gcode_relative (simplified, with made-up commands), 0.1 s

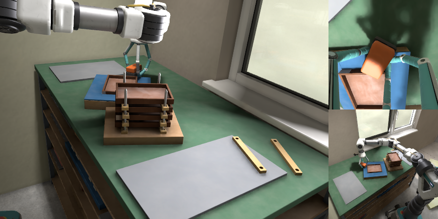R 492 -572 858, -5 6 -100, -64 -77 -1, 37, tips 0 -40 199, 5 16 194, -4 17 194. Base. Camera -738 -484 1290, 88 -17 -44, -15 -99 8

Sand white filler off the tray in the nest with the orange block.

G91 G1 X-5.4 Y-1.8 Z0.2 A0.0 B0.0 C0.0 S21.7
